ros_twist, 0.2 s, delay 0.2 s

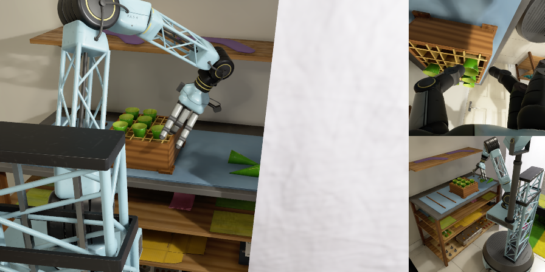R 597 -139 189, 9 52 -85, -99 -1 -11, 50, tips 0 -37 176, 30 122 159, 0 36 178, -30 122 159. Base. Camera -720 -345 781, 90 7 -43, 9 -99 4

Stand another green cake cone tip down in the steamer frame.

twist: {linear: {x: -0.010, y: -0.267, z: -0.089}, angular: {x: -0.35, y: 0.12, z: -0.06}}
gripper: {position: 0.050}
thumb: {thumb_x: 0.000, thumb_y: 0.000, thumb_z: 0.000}
index: {index_x: 0.000, index_y: 0.000, index_z: 0.000}
middle: {middle_x: 0.000, middle_y: 0.000, middle_z: 0.000}
ring: {ring_x: 0.000, ring_y: 0.000, ring_z: 0.000}
cmd_vel: {linear: {x: 0.000, y: 0.000}, angular: {z: 0.00}}
